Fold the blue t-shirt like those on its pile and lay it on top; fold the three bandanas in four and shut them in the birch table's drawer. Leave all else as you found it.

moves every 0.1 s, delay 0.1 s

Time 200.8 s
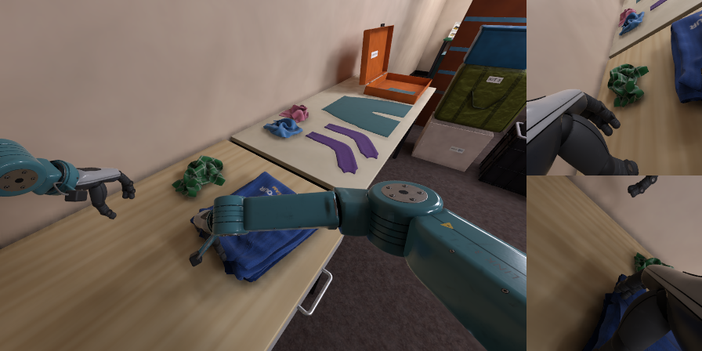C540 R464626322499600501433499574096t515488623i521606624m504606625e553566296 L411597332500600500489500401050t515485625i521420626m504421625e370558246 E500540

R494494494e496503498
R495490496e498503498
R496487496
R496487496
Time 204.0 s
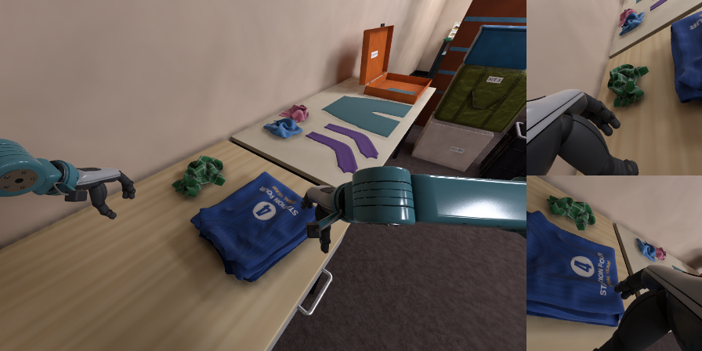C540 R533597317499600501484499599096t515488623i521606624m504606625e610553281 L410597332500600500489500401050t515485625i521420626m504421625e370557246 E500540

hold
hold
hold
hold
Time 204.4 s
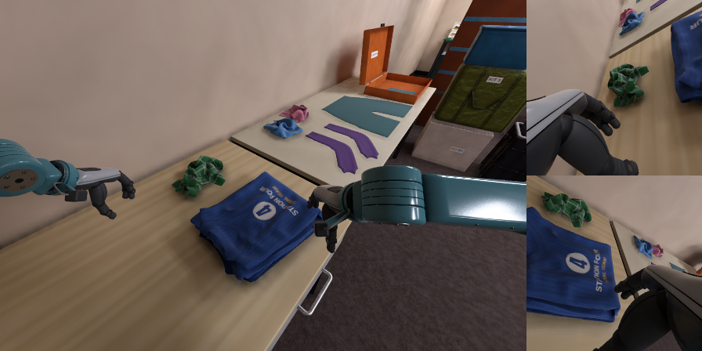C540 R534597317500600501485499599096t515488623i521606624m504606625e611553281 L410597332500600500489500401050t515485625i521420626m504421625e370558246 E500540

B500500501
B501498506
B502493515
B504488526
B507484537
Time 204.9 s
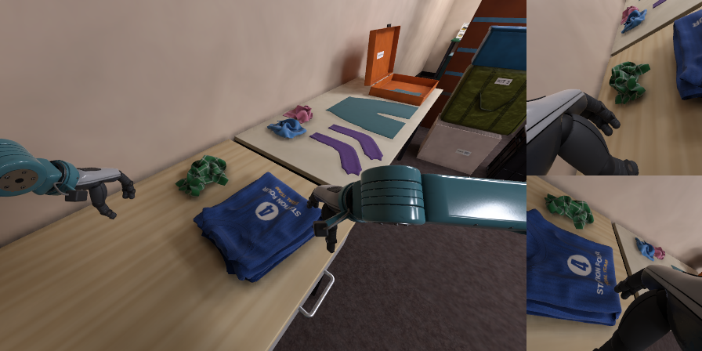C540 R534597317500600501485499599096t515488623i521606624m504606625e611553281 L411597332500600500489500401050t515485625i521420626m504421625e370558246 E500540

B509480547
B510476556
B511472563
B512470569
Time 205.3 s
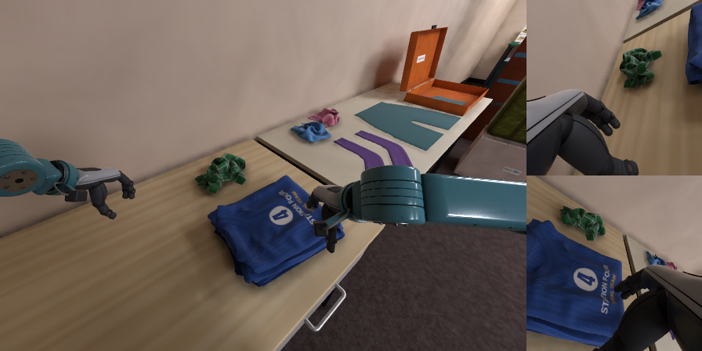C540 R534597317500600500485500599096t515488623i521606624m504606625e611553278 L411597332500600500489500401050t515485625i521420626m504421625e369558249 E500540

B513469574
B514468577
B515467578
B515466578
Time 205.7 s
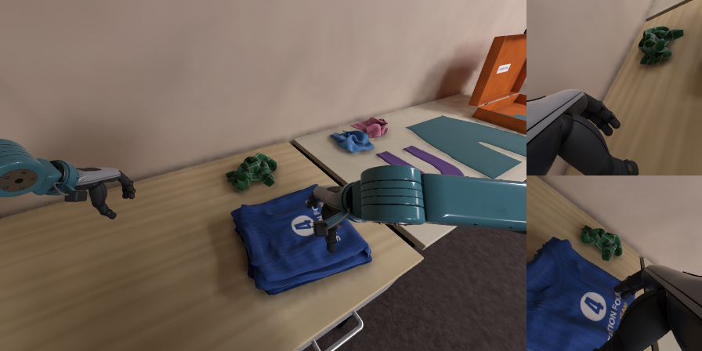C540 R534597317500600500485500599096t515488623i521606624m504606625e611553281 L411597332500600500489500401050t515485625i521420626m504421625e370557246 E500540

B514467576
B513469573
B512471568
B511474561
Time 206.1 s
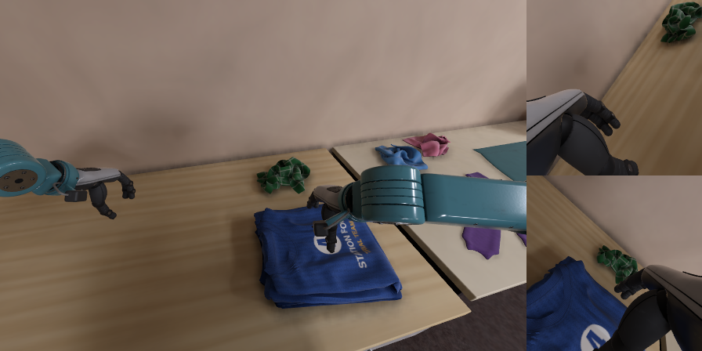C540 R534597317500600500485500599096t515488623i521606624m504606625e611553278 L411597332500600500489500401050t515485625i521420626m504421625e369557249 E500540

B509477554
B508481545
B506485535
B504490524
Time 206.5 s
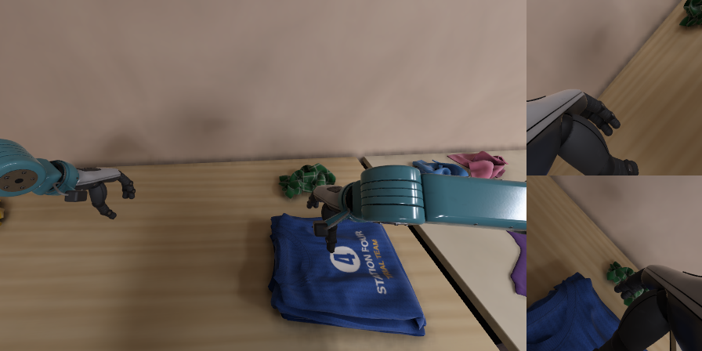C540 R534597317500600500485500599096t515488623i521606624m504606625e611553280 L410597332500600500489500401050t515485625i521420626m504421625e369557247 E500540

B502494514
hold
hold
hold
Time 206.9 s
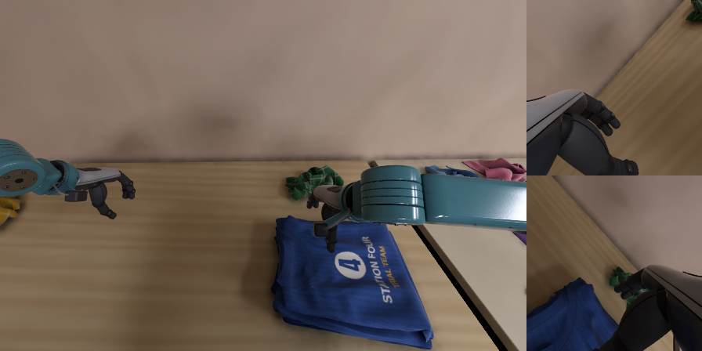C540 R534597317500600500485499599096t515488623i521606624m504606625e611553281 L410597332500600500489500401050t515485625i521420626m504421625e370558246 E500540

hold
R502501504500501500500t500501500i500499500m500499500
R505503509500502500500t500504501i500498501m500497500
R508505516500504500500t500506502i500498501
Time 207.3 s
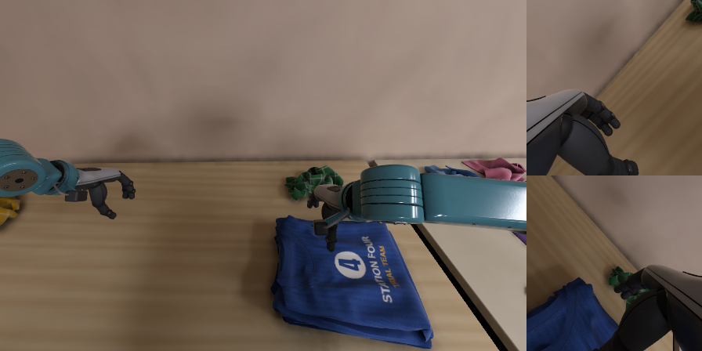C540 R535598319500600500486500599096t515489623i521604625m504605625e611554281 L411597332500600500489500401050t515485625i521420626m504421625e370558246 E500540

R510506520500505500500t500505501i500495501m500497500
R511507521500505500500t500505501i500496501m500499500
R511507521500505500500t500508501i500495501m500498500
R511507522500505500500t500502500i500501499m500495500
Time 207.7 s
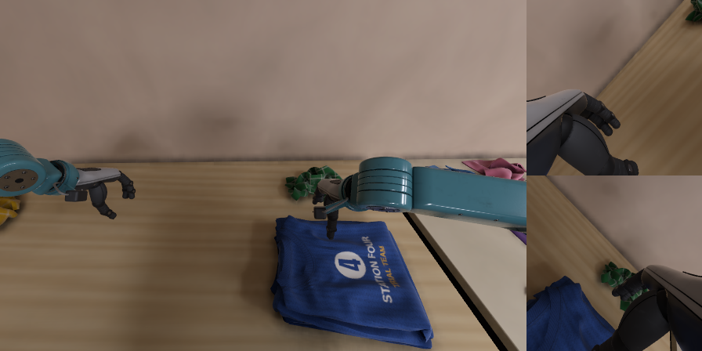C540 R539601327500600500494500600088t515496625i521596627m504602625e611555280 L411597332500600500489500401050t515485625i521420626m504421625e370558246 E500540

R511506522500505500500t500503499i500501498m500494500
R511507521500505500500i500500498m500494500
R511507521501505500500t500502500i500504499m500498500
R511507521501505500500t500513501i500497501m500494500
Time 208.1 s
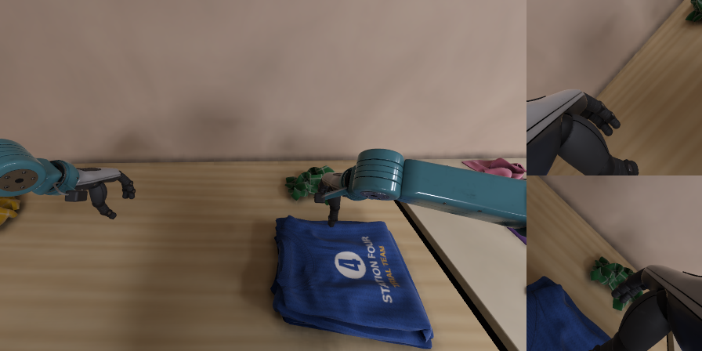C540 R544604336500600500501500600082t515499624i521596626m504596625e611556280 L411597332500600500489500401050t515485625i521420626m504421625e370558246 E500540

R511506522500506500500t500506500i500497499e497499503
R511506522500506500500i500492499m500495500e496498504
R511506522500505500500t500501499i500495498m500495500
R511507521500505500500i500498500m500495501
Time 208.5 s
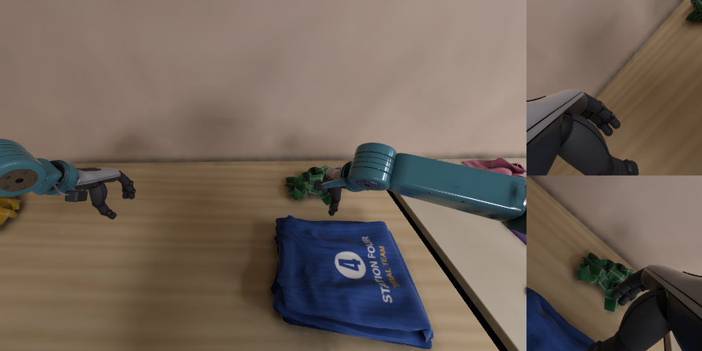C540 R549606347500600499510501600067t515507624i521589625m504589625e609556282 L411597332500600500489500401050t515485625i521420626m504421625e370558246 E500540

R511507521501505500500t500504500i500495500m500495500
R511508521501505499500i500497500m500499500
R510509521501506499500t500509500i500493500m500498500
R509511520501507500500t500502500i501499500m500498500
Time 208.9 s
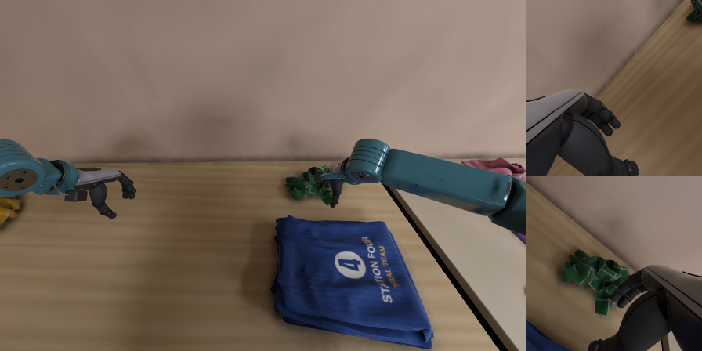C540 R553610354501600500517500599060t515511624i521585625m504586625e606558284 L411597332500600500489500401050t515485625i521420626m504421625e370557246 E500540

R509512519501507500500t500502500i501496500m500495500
R510513518501507500500t500501500i500499500m500499500
R510513519501507500500t500507500i500495500m500498500
R509513519501507500500t500502500m500496500
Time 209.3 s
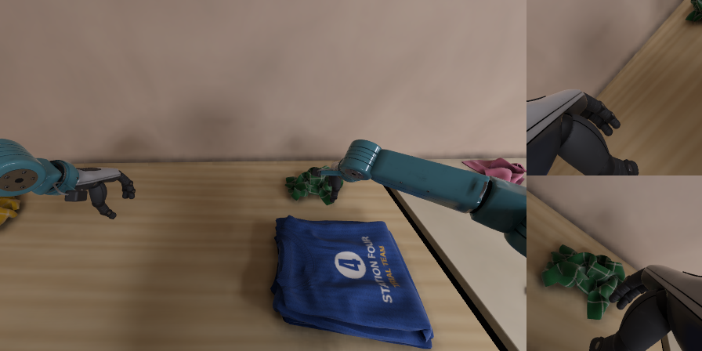C540 R557615362500600501527499596053t515515624i521582626m504583625e602560286 L411597332500600500489500401050t515485625i521420626m504421625e370557246 E500540

R509513519501507499500t500505500i500496500m500497500
R509514519501507499500t500499500e486503507
R509514519501507500500i500499500
R509513518501507500500t500504500i500496500m500498500
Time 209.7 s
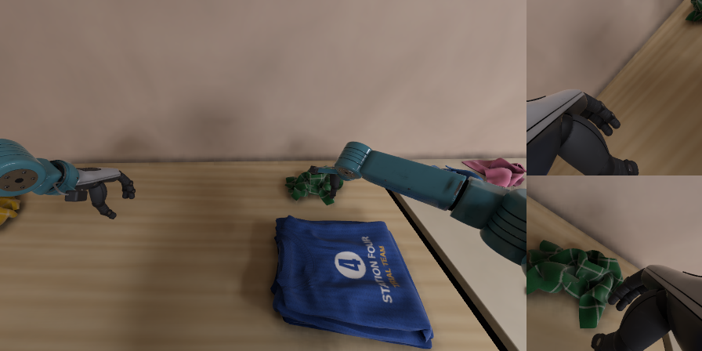C540 R561621371501600501537499593047t515517624i521578626m504580625e596562289 L410597332500600500489500401050t515485625i521420626m504421625e370558246 E500540

R509515517501506500500t500501500i500498500
R507517515501504500500t500502500i500498500
R505519512t500498500i500501500m500498500
R504517509m500498500
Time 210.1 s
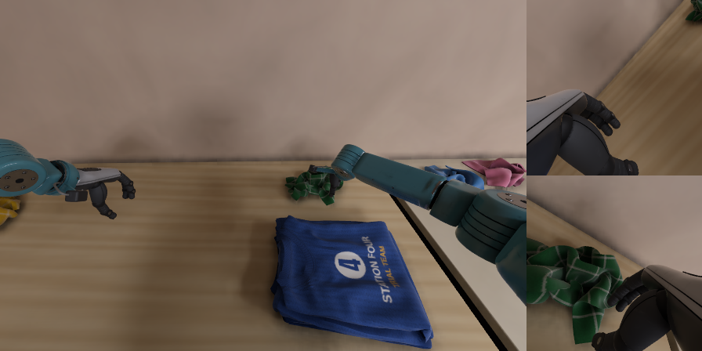C540 R564628377501600501542498591043t515518624i521576626m504578625e589566291 L411598332500600500489500401050t515485625i521420626m504421625e370558246 E500540

R503513507
hold
hold
R500500500
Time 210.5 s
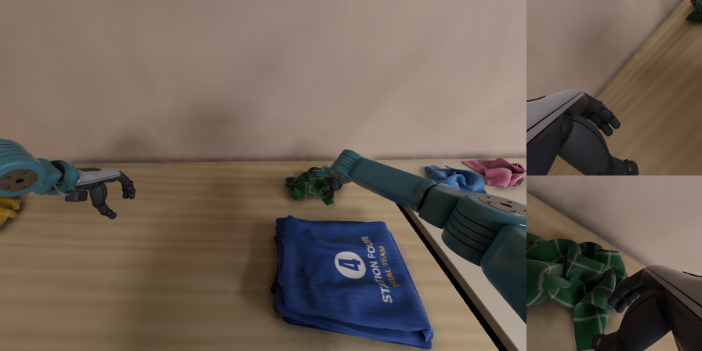C540 R564631379501600502542498591045t515517624i521577626m504576625e587567292 L411598332500600500489500401050t515485625i521420626m504421625e370558246 E500540

hold
hold
R499502499t500502500i500498500m500499500
R498503499t500507499i500495499m500498499
R498505499t500501500i500499500m500499500
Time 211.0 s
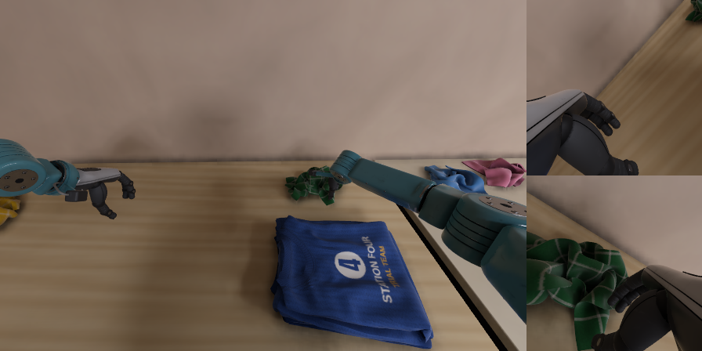C540 R564632378501600502542498591039t515520624i521574625m504575625e587568292 L411598332500600500489500401050t515485625i521420626m504421625e370558246 E500540

R498505498t500506499i500496499m500497499
R498506498t500500501i500499500m500499500
R499507499t500502500i500498500
R499508500t500507499i500495500m500498500
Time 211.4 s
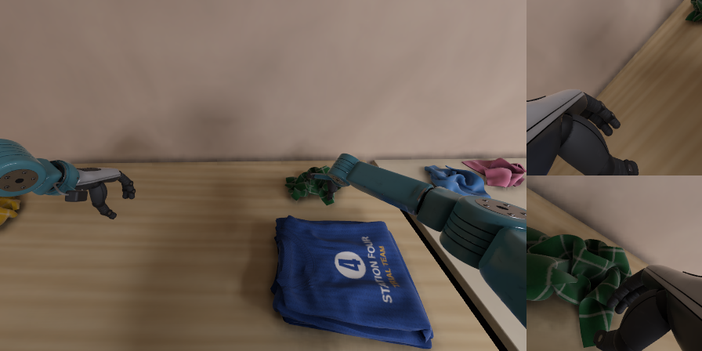C540 R563634378501600502542498591036t515522624i521572625m504574625e586569291 L411598332500600500489500401050t515485625i521420626m504421625e370558246 E500540

R500508500t500501500i500500501m500500501
R500507500t500498500i500501500m500499500
R500507500m500499500
R500507500i500501500m500499500
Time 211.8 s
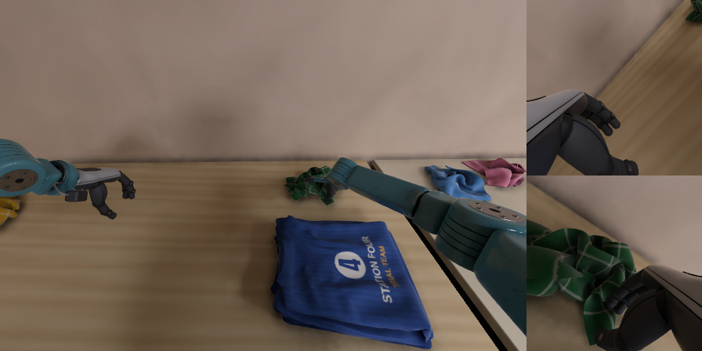C540 R563638378501600502542498591035t515522624i521572625m504573625e585570291 L411598332500600500489500401050t515485625i521420626m504421625e370558246 E500540

R500507500
R500506500
R500505500
hold
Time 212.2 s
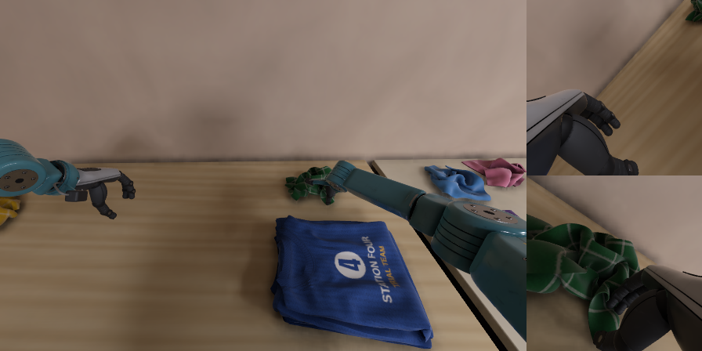C540 R563639378501600502542497591036t515521624i521572625m504572625e584571291 L411597332500600500489500401050t515485625i521420626m504421625e370558246 E500540

Ri500501500
hold
R500504499t500500501
hold
Ri500499500
Rt501507498i500495499m500497499
Rt501514497i500491498m500495499
Rt501515497i500491498m500494499
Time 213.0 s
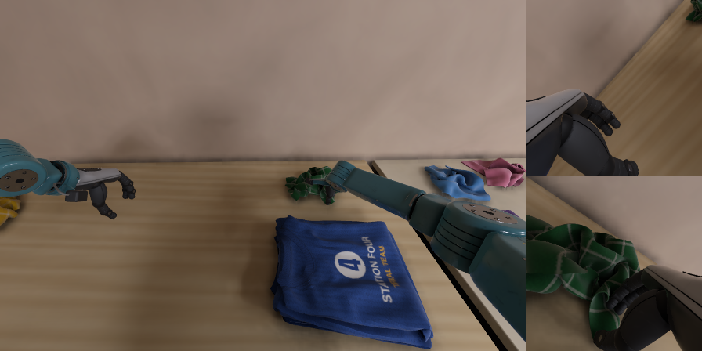C540 R563640378501600502542498591023t515530623i521566624m504569624e584571291 L411598332500600500489500401050t515485625i521420626m504421625e370558246 E500540

Rt502517495i500489497m500494498
Rt501512497i500491498m500494499
Rt500505499i500495500m500496500
Rt499499501
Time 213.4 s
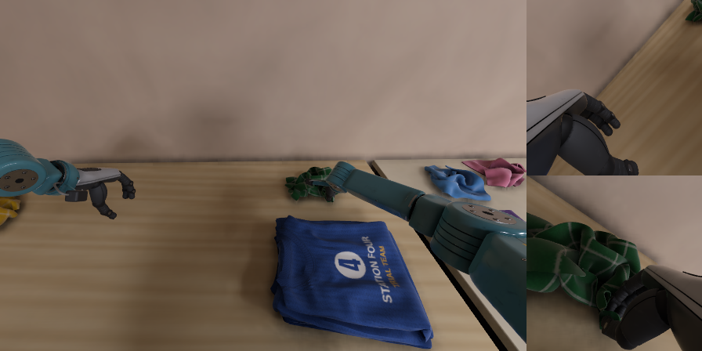C540 R563640378501600502542497591005t516540621i521558623m504562624e584572291 L411597332500600500489500401050t515485625i521420626m504421625e370558246 E500540

Rm500498501
Rt500498501
Rt500499501
Rt500502500i500498500m500498500
Rt500507498i500495499m500496499
Rt501510497i499492498m500495499
Rt501514495i499490497m500494498
Rt501515494i499489496m500494498
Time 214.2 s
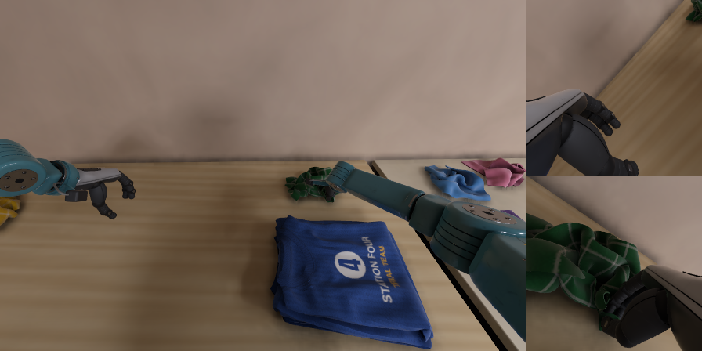C540 R563640378501600502542497591001t516542622i521556624m504558624e584572291 L411598332500600500489500401050t515485625i521420626m504421625e370558246 E500540

Rt502517493i500487495m500493498
hold
Rt502518492i499486495m501493497
Rm501492497
Rt502519492
Ri500485494
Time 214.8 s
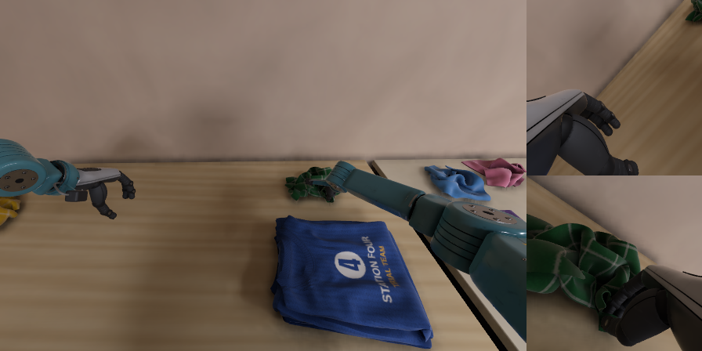C540 R563640378501600503542497591000t516541622i520556624m504557624e584571291 L411598332500600500489500401050t515485625i521420626m504421625e370558246 E500540

hold
Rt502520491m500492496
hold
Rt502521491
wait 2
Ri499484493
hold
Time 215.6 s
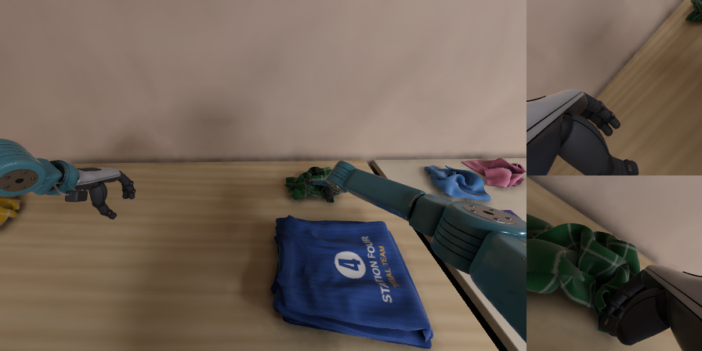C540 R563639378501600502542497591000t517541622i522556625m504557625e584571291 L411597332500600500489500401050t515485625i521420626m504421625e370558246 E500540

hold
Rm501491496
hold
R499502500
R499499499
R498495499
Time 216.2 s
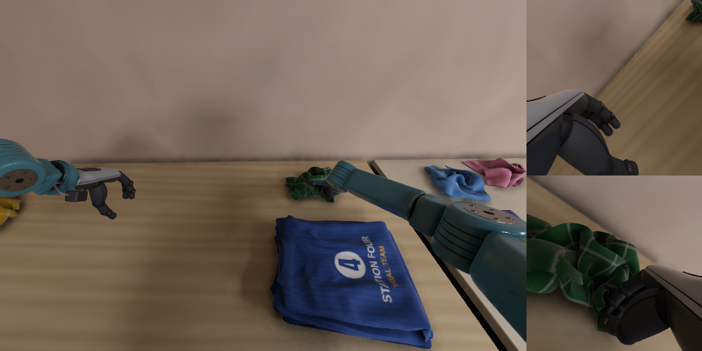C540 R563639378501600502542498591000t518541623i524555625m504557625e584571291 L411598332500600500489500401050t515485625i521420626m504421625e370558246 E500540

R499489499
R498485499e506490502
R499485499
R499485499
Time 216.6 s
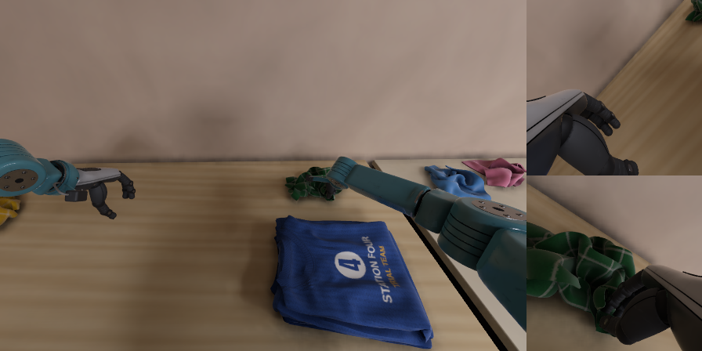C540 R562633377501600502542498591000t518541623i524555625m504557625e587568291 L411597332500600500489500401050t515485625i521420626m504421625e370557246 E500540

R498485499
R498485499
R499486499
R499487499
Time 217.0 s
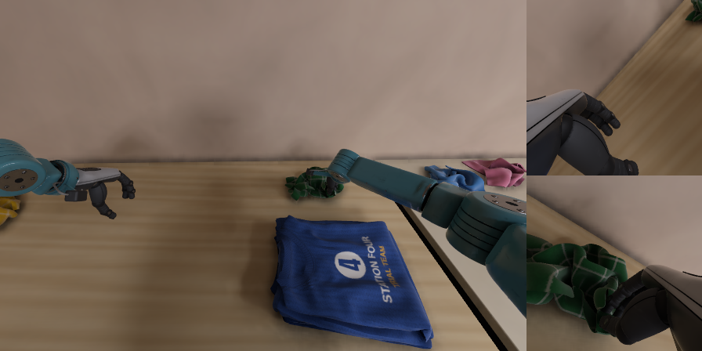C540 R562627377501600502542498591000t518541623i524555625m504557625e589566291 L411597332500600500489500401050t515485625i521420626m504421625e370557246 E500540

R499490499
R498494500
hold
R500500500
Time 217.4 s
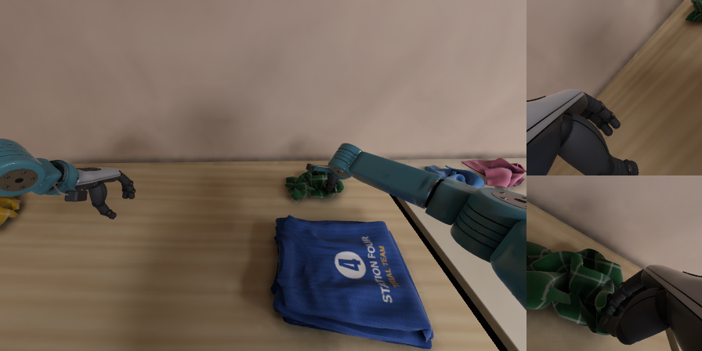C540 R561625377501600502542498591000t518541623i524555625m504557625e589564292 L410597332500600500489500401050t515485625i521420626m504421625e370557246 E500540

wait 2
R498492501501499499500
R496483503502497499500
R493472504504495499500
R491465505504494499500
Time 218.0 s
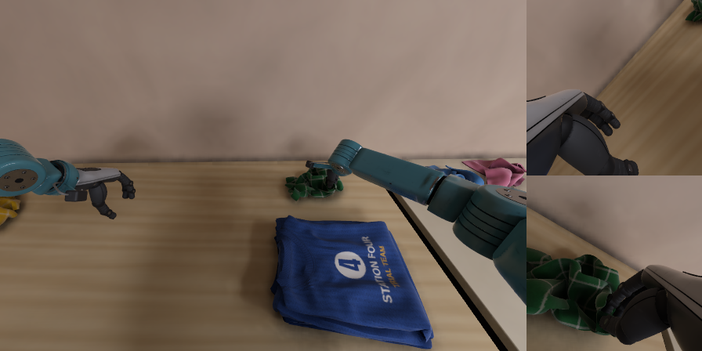C540 R559617378502600506537493592000t518541623i524555625m504557625e591562292 L411597332500600500489500401050t515485625i521420626m504421625e370557246 E500540

R490462506504493498500e503482503
R489461506505493498500i496484493e502481503
R489462506505494498500e502482502
R490461506505494499500
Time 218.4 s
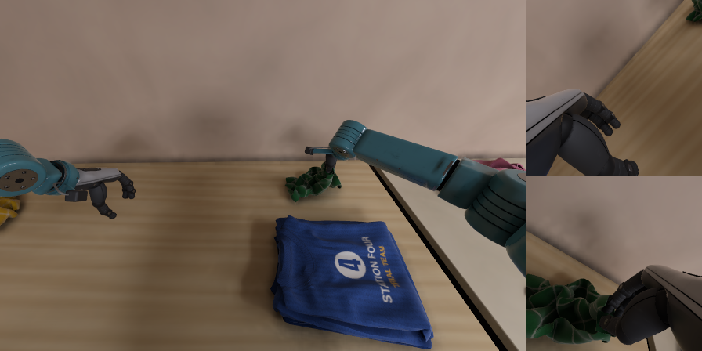C540 R556602380504599512530487595000t517541623i521556625m504556625e592555293 L410598332500600500489500401050t515485625i521420626m504421625e370558246 E500540

R490462505505494499500
R490461503506494499500
R490461501507495498500
R490461500508495498500i500483493
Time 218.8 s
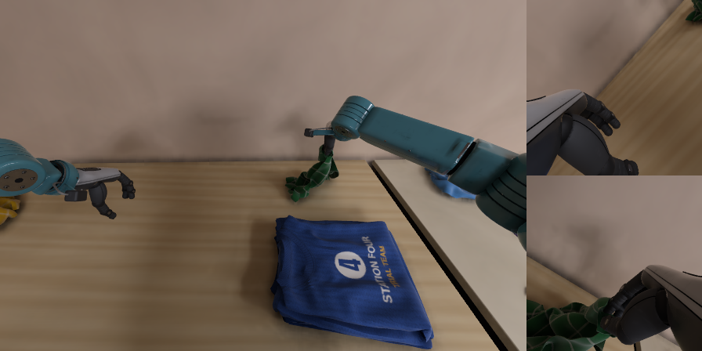C540 R551586382505598521521478595000t516541623i520556625m504556624e593549293 L411597332500600500489500401050t515485625i521420626m504421625e370557246 E500540

R489462500508495499500e503485499
R489462500508495499500t502522490e503484499
R489462500508495499500e502485499
R490462500508496499500
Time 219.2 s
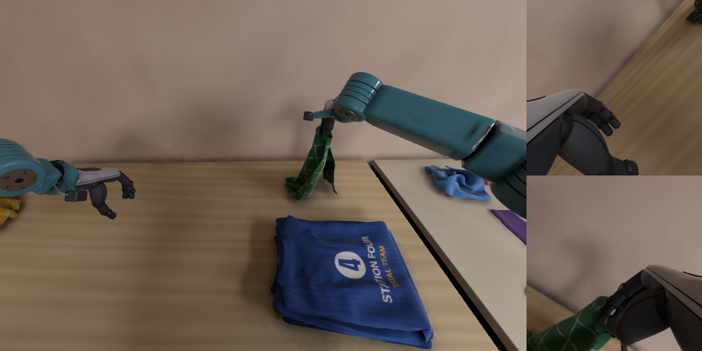C540 R547570382504594533514467593000t518541623i523556625m504556625e594543293 L411597332500600500489500401050t515485625i521420626m504421625e370557246 E500540

R490460500509496499500
R489461499509495499500m500492496
R489462499509495499500
R488463498508495499500
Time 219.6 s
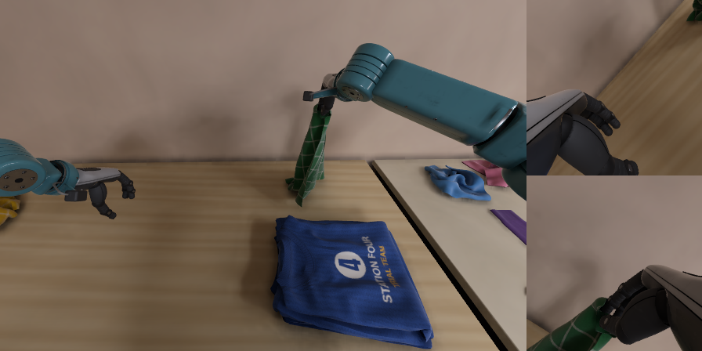C540 R542553383503589545507455589000t518541623i523556625m504556624e594538292 L410597332500600500489500401050t515485625i521420626m504421625e370557246 E500540

R486463497508495499500e498485499
R485463495509495500500e498484499
R485464495509495500500
R485464495510495501500
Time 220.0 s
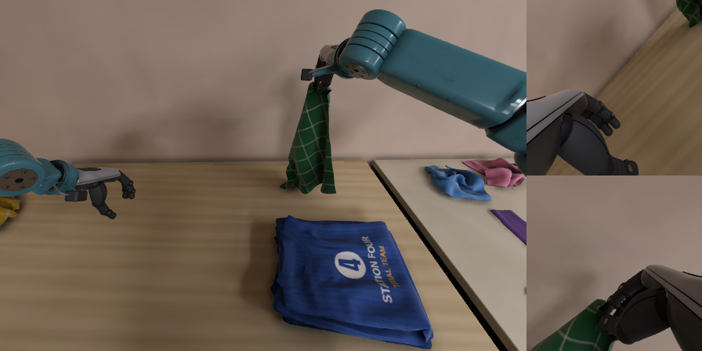C540 R536537381500583556501444583000t518541623i523556625m504556624e593532292 L411597332500600500489500401050t515485625i521420626m504421625e370558246 E500540

R485464495510494501500
R485464494509494500500
R485464494509495500500
R485464494509495500500e494487500
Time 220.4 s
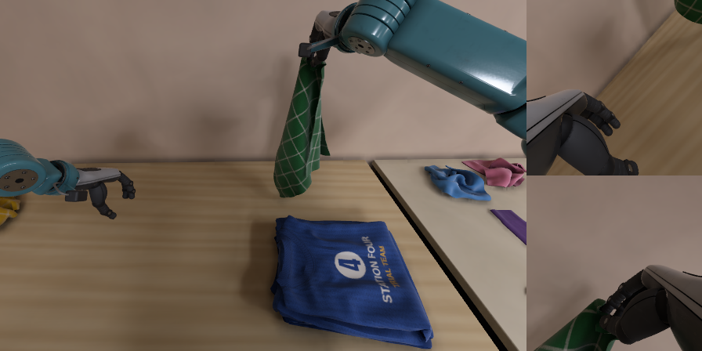C540 R529520379494574567494432573000t518541623i523556625m504556624e591529292 L411597332500600500489500401050t515485625i521420626m504421625e370558246 E500540

R484465494509495501500e495487499
R484465492509495501500
R484465491510495501500
R483465490510495502500
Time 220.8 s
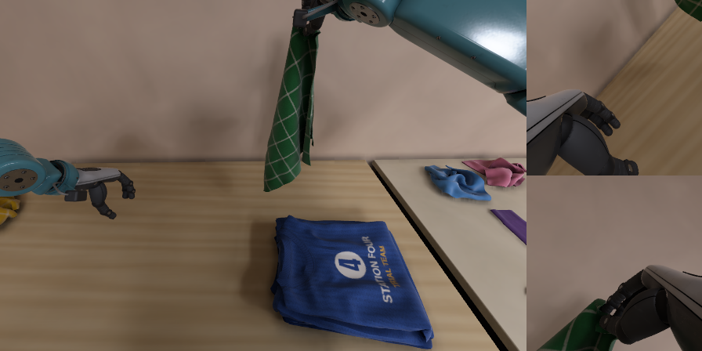C540 R522505376488564576490423563000t518541623i523556625m504556624e589524291 L411597332500600500489500401050t515485625i521420626m504421625e370557246 E500540

R483466490509495502500
R484467490509495502500
R487473492507496501500e495489498
R490481494505497501500
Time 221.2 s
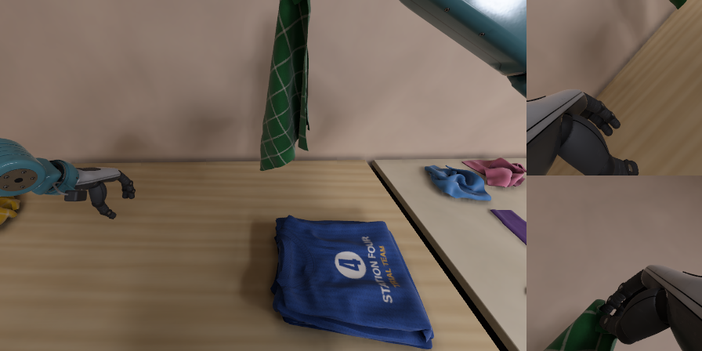C540 R516493373482555581489417554000t518541623i523556625m504556624e586520291 L411597332500600500489500401050t515485625i521420626m504421625e370557246 E500540

R495489497503498500500
Ri497482492
hold
hold
